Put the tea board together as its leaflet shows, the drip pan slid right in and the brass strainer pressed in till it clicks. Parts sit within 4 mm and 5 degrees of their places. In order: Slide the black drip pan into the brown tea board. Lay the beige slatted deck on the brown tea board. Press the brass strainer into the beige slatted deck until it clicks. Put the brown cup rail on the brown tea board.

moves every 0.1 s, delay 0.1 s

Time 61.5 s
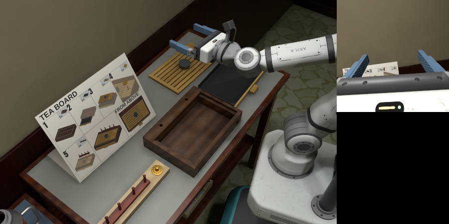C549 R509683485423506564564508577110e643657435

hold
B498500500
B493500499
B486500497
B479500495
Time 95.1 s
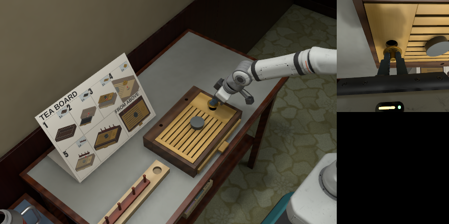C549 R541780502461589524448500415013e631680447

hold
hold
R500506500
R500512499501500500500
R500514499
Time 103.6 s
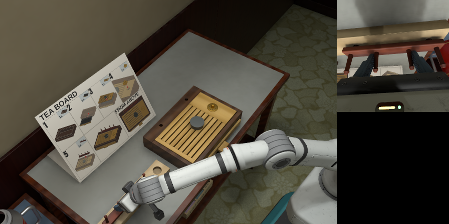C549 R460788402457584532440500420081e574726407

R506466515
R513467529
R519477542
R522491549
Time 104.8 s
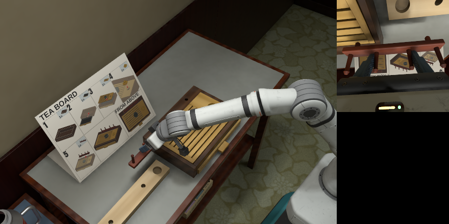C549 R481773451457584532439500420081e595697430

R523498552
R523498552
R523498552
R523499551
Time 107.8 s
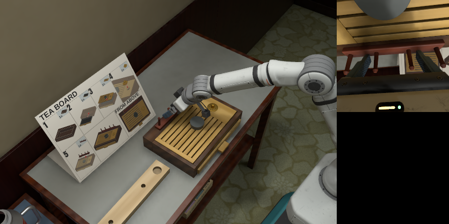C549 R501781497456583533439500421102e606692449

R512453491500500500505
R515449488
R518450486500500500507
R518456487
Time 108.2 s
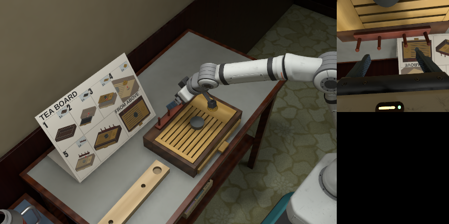C549 R506763493456583534439500421103e616686444

R516462488
R512472491
R508482494
R503492497
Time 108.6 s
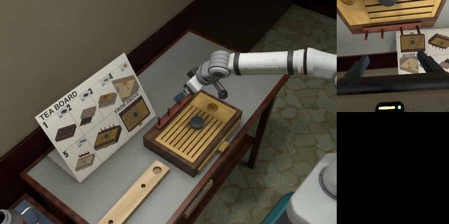C549 R513747488456583534439500421109e626681440

hold
hold
hold
hold
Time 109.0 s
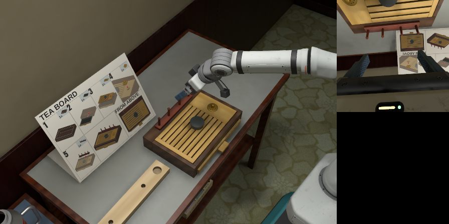C549 R514745487456583534439500421109e627681440

hold
hold
hold
hold
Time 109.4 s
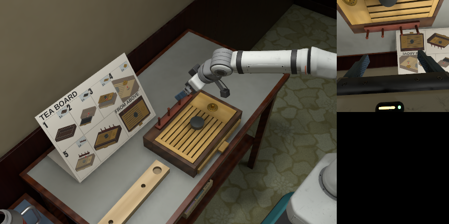C549 R514745487456583534439500421109e627681440

hold
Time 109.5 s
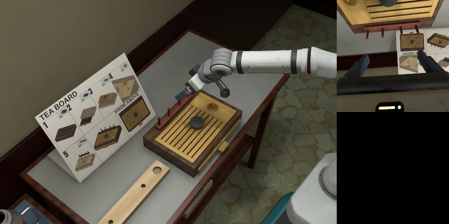C549 R514745487456583534439500421109e627681440

hold
hold
hold
hold
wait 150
done
